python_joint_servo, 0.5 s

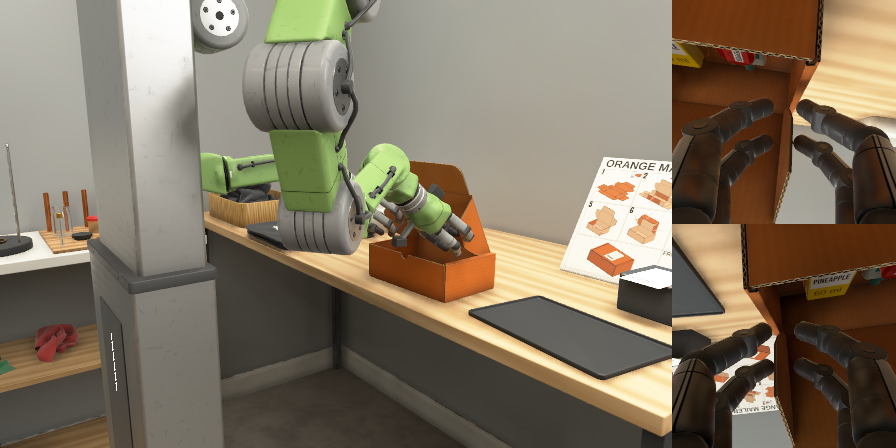R joints -37 -36 45 92 130 72 117, 491 -29 939, 77 2 -64, 5 99 9, 18, tips 18 -17 146, 18 17 146, -18 17 146, -18 -17 146. L joints -7 -58 61 91 5 -53 -58, 483 177 940, 76 2 -64, -10 99 -10, 18, tips 18 18 146, 18 -16 146, -18 -17 147, -18 17 147. Torso joints 784. Base. Camera -321 -813 1211, 54 82 -21, 83 -55 -1
right.servo_j([-0.640, -0.623, 0.791, 1.608, 2.268, 1.250, 2.042])
right.gripper.move(0.018)
right.move_thumb(0.018, -0.017, 0.146)
right.move_index(0.018, 0.017, 0.146)
right.move_middle(-0.018, 0.017, 0.146)
right.move_ring(-0.018, -0.017, 0.146)
left.servo_j([-0.118, -1.007, 1.073, 1.581, 0.091, -0.918, -1.006])
left.gripper.move(0.018)
left.move_thumb(0.018, 0.018, 0.146)
left.move_index(0.018, -0.016, 0.146)
left.move_middle(-0.018, -0.017, 0.147)
left.move_ring(-0.018, 0.017, 0.147)
torso.move(0.784)
base.move(0.000, 0.000, 0.000)

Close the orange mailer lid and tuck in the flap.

right.servo_j([-0.700, -0.770, 0.947, 1.759, 2.217, 1.517, 1.872])
right.move_thumb(0.018, -0.017, 0.147)
right.move_ring(-0.018, -0.018, 0.146)
left.servo_j([-0.136, -1.045, 0.975, 1.928, 0.213, -1.247, -0.953])
left.gripper.move(0.019)
left.move_ring(-0.018, 0.017, 0.146)
torso.move(0.783)
